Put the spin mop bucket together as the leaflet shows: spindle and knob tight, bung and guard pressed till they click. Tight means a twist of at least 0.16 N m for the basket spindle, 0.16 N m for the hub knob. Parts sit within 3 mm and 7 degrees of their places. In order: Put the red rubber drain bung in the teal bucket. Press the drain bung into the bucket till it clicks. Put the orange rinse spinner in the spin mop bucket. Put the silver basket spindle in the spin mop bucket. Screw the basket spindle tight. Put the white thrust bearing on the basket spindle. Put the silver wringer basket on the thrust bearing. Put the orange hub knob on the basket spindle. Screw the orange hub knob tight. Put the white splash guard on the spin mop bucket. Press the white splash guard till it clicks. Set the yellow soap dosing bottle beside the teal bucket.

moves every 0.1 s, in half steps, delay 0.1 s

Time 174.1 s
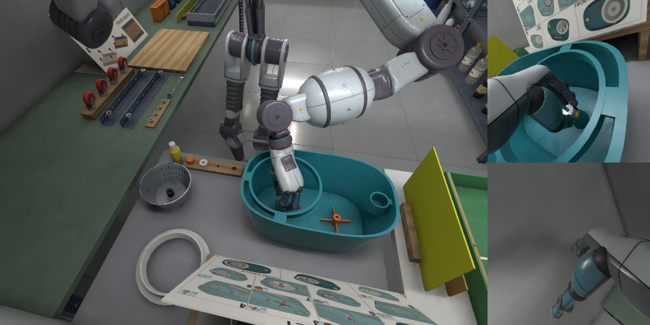C552 R426491346530543415408489462119t521486652i530630654m506630655e388571435 L525665349498600498453500588017t513461653i539429655m516418655e620589412

Lt498503500i504498500m499496499
Lt502504500i501495500m495499500
Lt509504500i495491500m490503500
Lt515502500i490490500m488507500
Lt515500500i490491500m489508500
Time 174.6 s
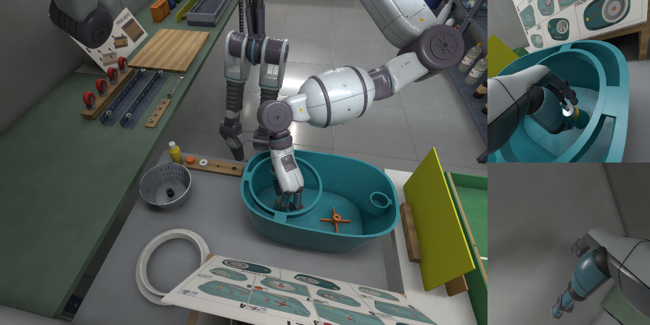C552 R426491346530543415408489462119t521486652i530630654m506630655e388571435 L525665349498600499453500588026t520466653i537421655m506418654e620589412

Lt509497499i493497500m495507500
Lt502493499i496503500m501507500
Lt499490499i497507500m504506499
Lt496491499i498507499m504504499
Li500506499
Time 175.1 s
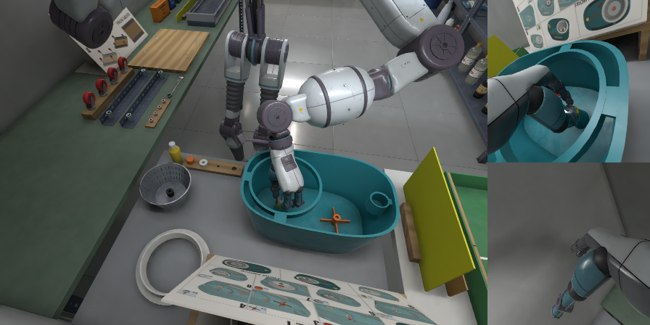C552 R426491346530543415408489462119t521486652i530630654m506630655e388571435 L525665349498600498453500588018t528461653i529420656m503427654e620589412

Lt495494499i502506499m503501499
Lt494494499i503507499m503501499
Lt493493498i503508498m504500498
Lt493493498i504509498m505500498
Lt493492498i503510499m506501498
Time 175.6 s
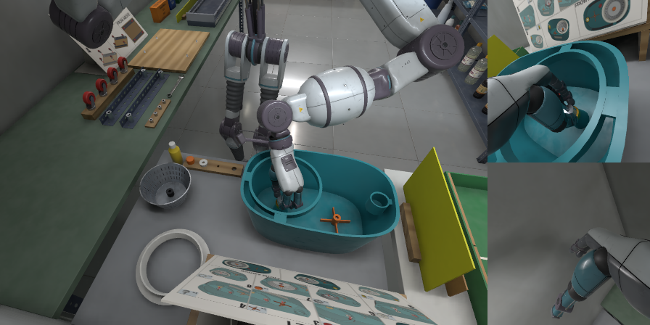C552 R426491346530543415408489462119t521486652i530630654m506630655e388571435 L525665349498600499453500588019t522462654i533422655m508422655e620589412

Lt493491498i503510499m506502499
Li501509499m504502499
Lt496498499i502503499m502500499
Lt497501500i503500500m500498499
Lt497503500i505499500m499496499
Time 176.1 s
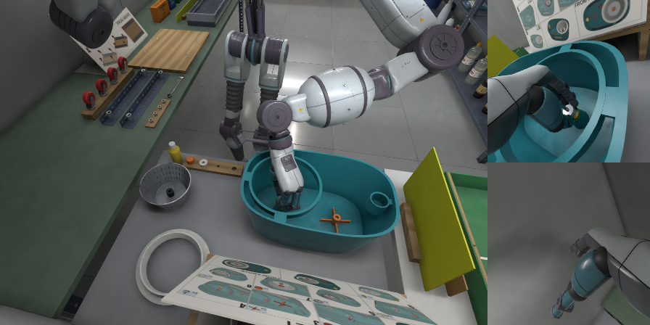C552 R426491346530543415408489462119t521486652i530630654m506630655e388571435 L525665349498600499453500588018t513462653i540429655m516418654e620589412

Lt500503500i503497500m497497500
Lt506504500i498493500m493501500
Lt513502500i492490500m489506500
Lt515500500i489490500m488509500
Lt511498500i491494500m492508500
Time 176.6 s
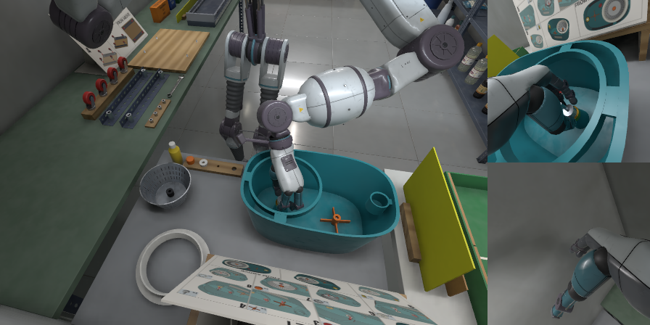C552 R426491346530543415408489462119t521486652i530630654m506630655e388571435 L525665349498600498453500588026t521466653i537421655m506419654e620589412

Lt505495499i494500499m498506499
Lt500491499i497506499m503506499
Lt498490498i498508499m504506499
Lt497493499m503503500
Lt496494498i501506499m503502499
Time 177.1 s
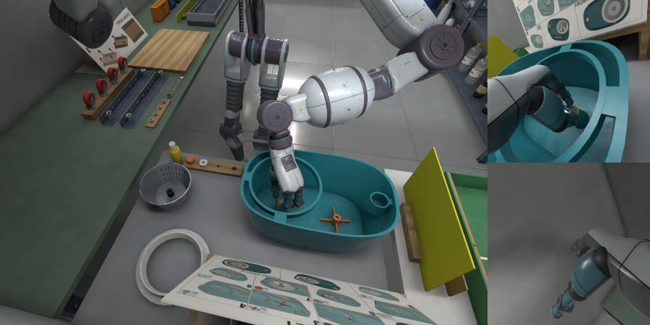C552 R426491346530543415408489462119t521486652i530630654m506630655e388571435 L525665349498600498453500588018t528461653i529420655m504427654e620589412

Lt495494498i502507499m503501499
Lt493493498i503508499m504500499
Lt492493499i504508499m505500499
Lt492492498i504509498m506500498
Lt493491498i503509499m506501498
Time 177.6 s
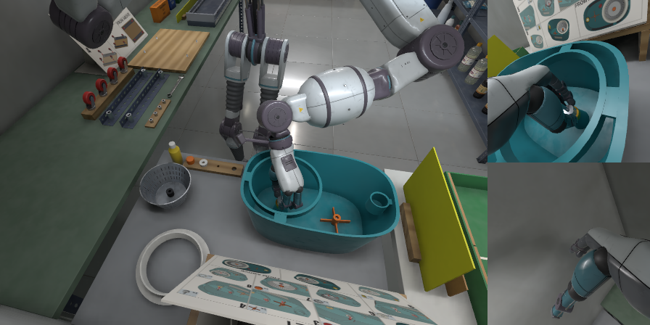C552 R426491346530543415408489462119t521486652i530630654m506630655e388571435 L525665349498600498453500588019t521462654i534424655m509422655e620589412

Lt494490498i502509499m505502498
hold
Lt496500500i503502500m501499500
Lt497503500i504499500m499496500
Lt498504500i504498500m498497499
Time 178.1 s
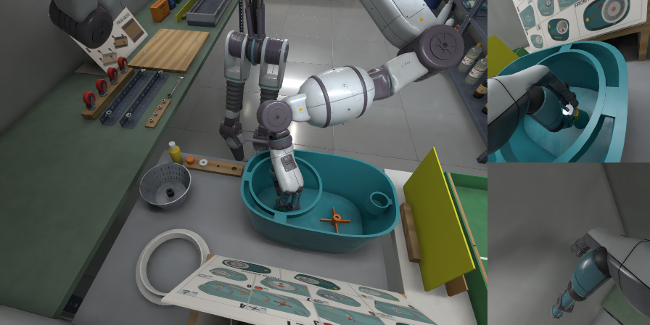C552 R426491346530543415408489462119t521486652i530630654m506630655e388571435 L525665349498600498453500588018t512462653i540429655m516418655e620589412

Lt504504500i500494500m494499499
Lt511503500i494491500m490504500
Lt516501500i490489500m488507500
Lt513499500i490492500m491509500
Lt507496499i493498499m496507499
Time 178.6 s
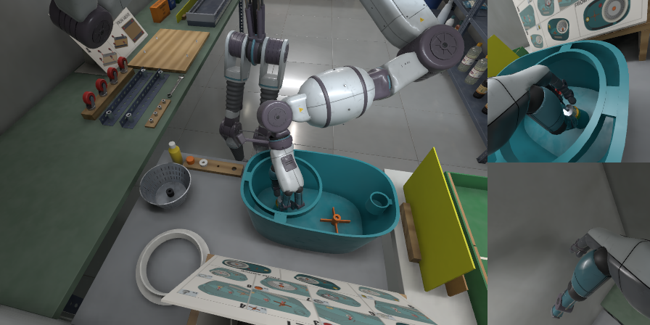C552 R426491346530543415408489462119t521486652i530630654m506630655e388571435 L525665349498600498453500588026t524466654i535419655m503420654e620589412

Lt501492499i496504499m501506499
Lt499490498i497507499m504506499
Lt497492499i499507500m504504500
Lt497494499m503502500
Lt496494499i501506499m502501499
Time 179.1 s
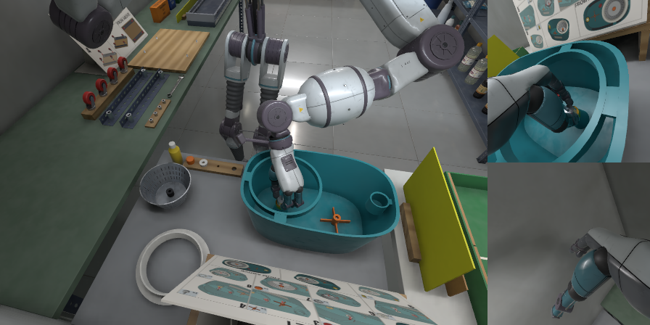C552 R426491346530543415408489462119t521486652i530630654m506630655e388571435 L525665349498600498453500588018t527461653i529420655m504426654e620589412

Lt494493498i502507498m503500498
Lt493493498i503507498m504500498
Lt493493498i504508499m505500499
Lt493492498i503509499m505501499
Lt494492498i502509499m504502499
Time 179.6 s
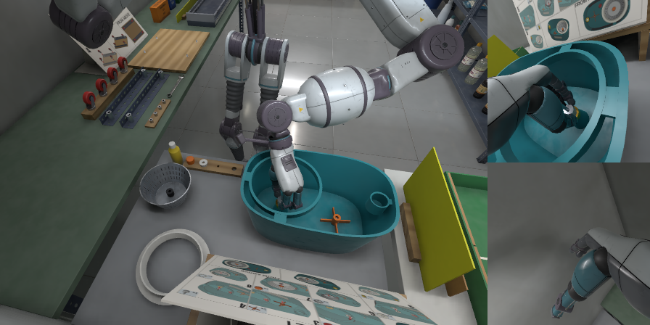C552 R426491346530543415408489462119t521486652i530630654m506630655e388571435 L525665349498600498453500588019t520462653i535424656m511420655e620589412

L500502500t495491498i501508498m503503498
Lt496499500i502502500m501500499
Lt497502500i504499500m499497499
Lt498503500i504498500m498496500
Lt502503500i502496500m496498500
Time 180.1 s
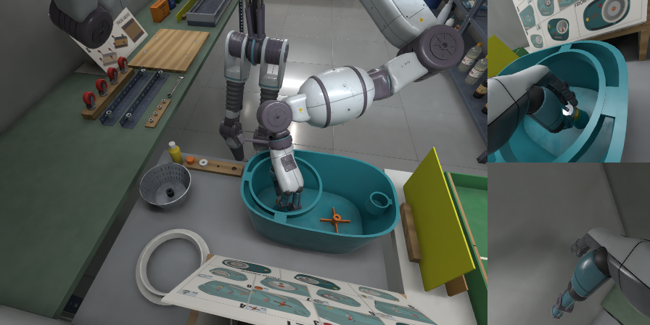C552 R426491346530543415408489462119t521486652i530630654m506630655e388571435 L525665349498600499453500588022t514464653i540426655m513417654e620589412

Lt507503500i497493500m493502500
Lt512501500i492492500m490506500
Lt513500500i490493500m491508500
Lt508497500i493497500m495507500
Lt503494499i496502499m500506499
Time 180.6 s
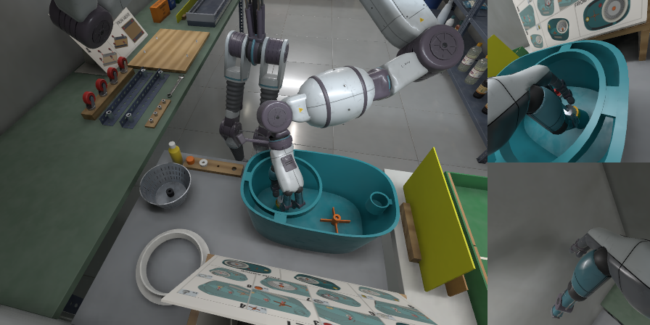C552 R426491346530543415408489462119t521486652i530630654m506630655e388571435 L525665349498600498453500588025t528465653i531417655m501423654e620589412

Lt499490499i497506499m504506499
Lt498490498i498507499m504505499
Lt497493499m503503500
Li500506499
Lt496494498i501506499m502502499
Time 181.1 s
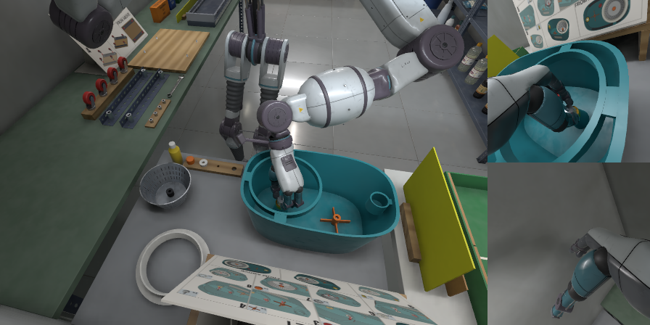C552 R426491346530543415408489462119t521486652i530630654m506630655e388571435 L525665349498600498453500588018t528461654i529420655m504426655e620589412

hold
Lt496493498i501506499m502502498
Lt496493499i501506499m502502499
Li501506499
Lt496493498m501502499
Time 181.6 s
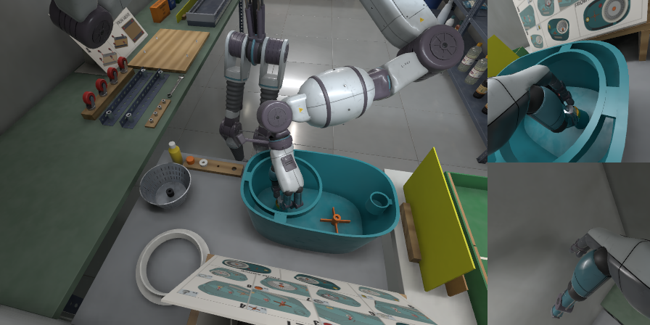C552 R426491346530543415408489462119t521486652i530630654m506630655e388571435 L525665349498600498453500588019t524462654i531422655m507424655e620589412

hold
Lt499502499i502499500m499499499
Lt500504500i503496500m497497499
Lt501504500m497498499
Lt503502500i500497500m497500500
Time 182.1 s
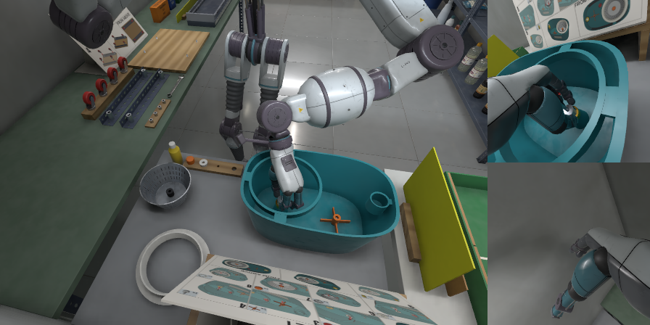C552 R426491346530543415408489462119t521486652i530630654m506630655e388571435 L525665349498600499453500588024t523464653i534420656m505421654e620589412

Lt504501500i498497500m497502500
L500500500t505499500i496498500m497503500
Lt503498500m498503500
Lt501495499i497502499m500504499
Lt499492499i498506499m503505499
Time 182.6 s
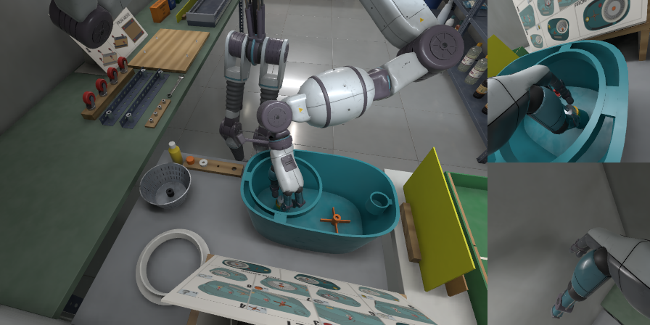C552 R426491346530543415408489462119t521486652i530630654m506630655e388571435 L525665349498600498453500588023t528464653i530417655m501425654e620589412

Lt498490499i498508499m504506499
Lt497493499m503503500
hold
hold
Lt497494498i500506499
Lm502502499
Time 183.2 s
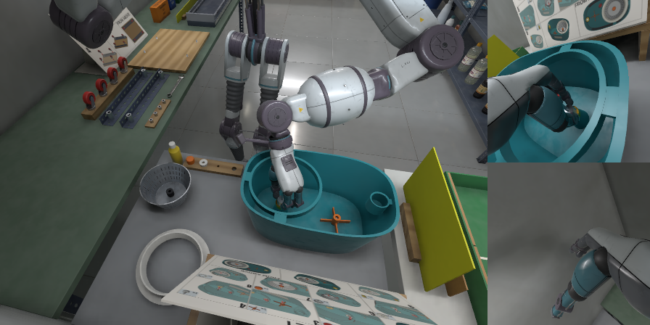C552 R426491346530543415408489462119t521486652i530630654m506630655e388571435 L525665349498600498453500588018t527461653i529420655m504426654e620589412

Li501506499
Lt497493499
hold
hold
Lt499494498i500504499
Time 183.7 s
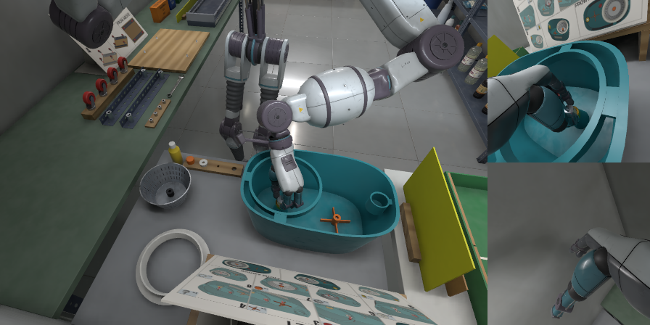C552 R426491346530543415408489462119t521486652i530630654m506630655e388571435 L525665349498600498453500588018t526461654i530421656m505425655e620589412

Lt500499499i501500499m498501499
Lt501504499i502497499m496498499
Lt500504500i502496500
Lt499504500i503498500m499497500
Lt496502500i504500500m502497500
Lt495501500i504502500m503496500
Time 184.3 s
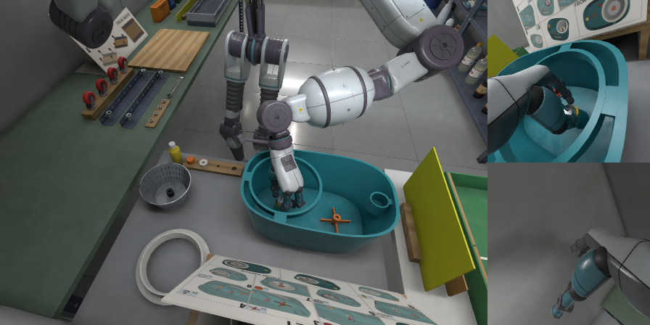C552 R426491346530543415408489462119t521486652i530630654m506630655e388571435 L525665349498600499453500588026t526466653i533417655m502422654e620589412

Lt499500500i500499500m500501500
Lt500501500m500499500
Lt498502500i498498499m503496500
hold
Lt498498500i500504500m505501501
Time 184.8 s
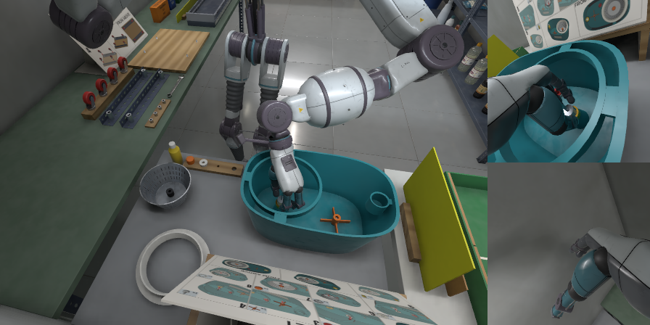C552 R426491346530543415408489462119t521486652i530630654m506630655e388571435 L525665349498600498453500588029t523467653i534417655m505418654e620589412

Lt499495500
Li500504500m502504500
Lt500495500i500506500m500505500
Lt500499500i500506500m500501500
Lt500501500i500503500
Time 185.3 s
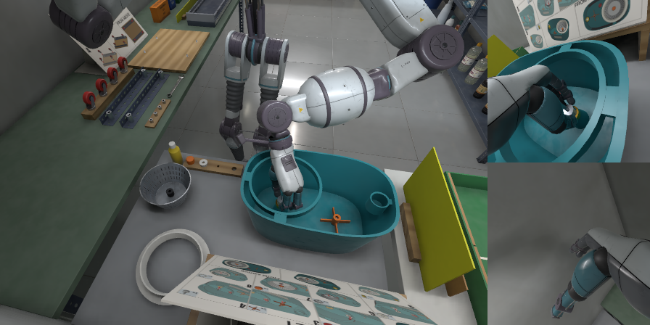C552 R426491346530543415408489462119t521486652i530630654m506630655e388571435 L525665349498600498453500588022t521463653i534421655m509420655e620589412

Lt500496499i499501499m500502499
Li499500499
hold
hold
Li500502499
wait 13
Lt500503500i502498500m498497500
Lt500505500i503496500m497496500
Lt503504500i501495500m496498500
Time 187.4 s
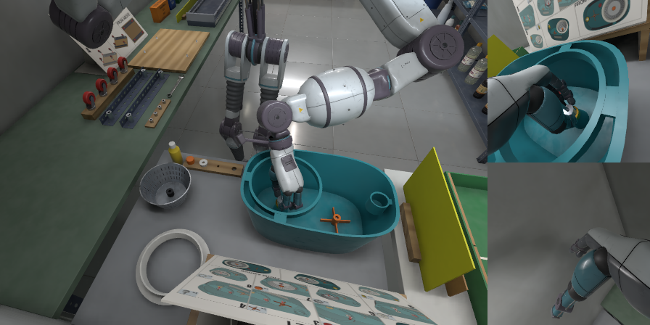C552 R426491346530543415408489462119t521486652i530630654m506630655e388571435 L525665349498600499453500588023t521464653i535421654m508419655e620589412

Lt506502500i496495500m495502500
Lt509499500i493495500m494505500
Lt508498500i493496500m495505500
Lt505496500i495500500m498505500
Lt501494500i497504500m501505500
